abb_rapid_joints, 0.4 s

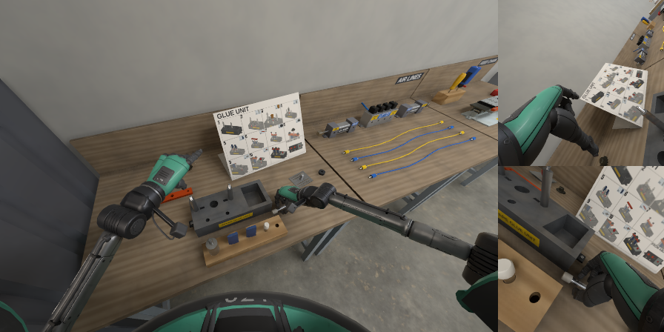R joints 32 47 -67 90 49 -31 19, 442 -139 15, -8 15 -99, 88 47 0, 10, tips 15 29 125, 15 65 126, 7 44 74, -10 40 66, -21 39 60. L joints -21 24 -5 132 21 -26 -15, 441 155 256, 70 -10 -71, -60 45 -66, 71, tips 15 11 123, 15 -105 124, 6 -44 74, -10 -40 66, -21 -39 60. Torso joints 418. Base. Head -2 47. Camera 82 -2 656, 68 -2 -74, -3 -100 0
T_ROB_R: MoveAbsJ [31.7,46.7,-66.6,89.9,49.0,-30.5,19.0], vmax, fine, tool0;
T_ROB_R: g_MoveTo 10.3;
T_ROB_R: Set_thumb [14.8,29.1,124.5];
T_ROB_R: Set_index [14.9,65.3,126.2];
T_ROB_R: Set_middle [6.5,43.6,73.8];
T_ROB_R: Set_ring [-9.7,40.5,65.8];
T_ROB_R: Set_little [-21.0,38.9,59.8];
T_ROB_L: MoveAbsJ [-21.0,24.2,-5.3,132.5,21.2,-25.9,-14.9], vmax, fine, tool0;
T_ROB_L: g_MoveTo 71.0;
T_ROB_L: Set_thumb [15.1,11.4,122.9];
T_ROB_L: Set_index [15.2,-105.4,123.8];
T_ROB_L: Set_middle [6.1,-43.7,74.4];
T_ROB_L: Set_ring [-9.8,-40.0,66.4];
T_ROB_L: Set_little [-20.9,-38.7,59.7];
Set_torso [417.5];
Set_base [0.0,0.0,0.0];
Set_head [-1.8,47.1];

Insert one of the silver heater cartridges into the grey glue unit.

T_ROB_R: MoveAbsJ [31.8,46.6,-66.7,89.7,49.1,-30.6,18.9], vmax, fine, tool0;
T_ROB_R: g_MoveTo 0.0;
T_ROB_R: Set_thumb [14.7,35.1,124.5];
T_ROB_R: Set_index [16.1,56.2,126.0];
T_ROB_R: Set_middle [6.5,43.6,73.9];
T_ROB_R: Set_ring [-9.8,40.5,66.0];
T_ROB_R: Set_little [-21.5,39.0,59.1];
T_ROB_L: MoveAbsJ [-20.9,24.2,-5.3,132.4,21.2,-25.9,-14.9], vmax, fine, tool0;
T_ROB_L: g_MoveTo 70.6;
T_ROB_L: Set_thumb [15.1,10.8,123.5];
T_ROB_L: Set_index [15.1,-104.5,124.4];
T_ROB_L: Set_middle [6.0,-43.9,74.6];
T_ROB_L: Set_ring [-9.9,-40.1,66.4];
T_ROB_L: Set_little [-20.6,-38.6,59.5];
Set_base [-0.1,0.1,0.0];
